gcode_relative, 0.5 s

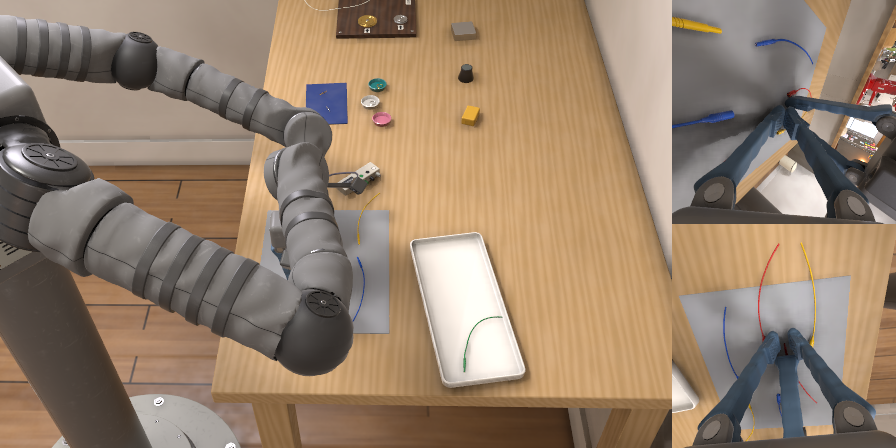R 366 -308 816, -7 -8 -99, -77 63 0, 13. L 387 -282 818, -53 -63 -57, -37 -43 82, 0. Camera -94 -1005 1872, 41 54 -73, 76 -64 -5

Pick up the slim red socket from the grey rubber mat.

T1 G91 G1 X-0.4 Y0.1 Z0.0 A0.0 B0.0 C0.0 S0.0
T2 G91 G1 X0.0 Y0.1 Z0.0 A0.0 B0.0 C0.0 S0.4
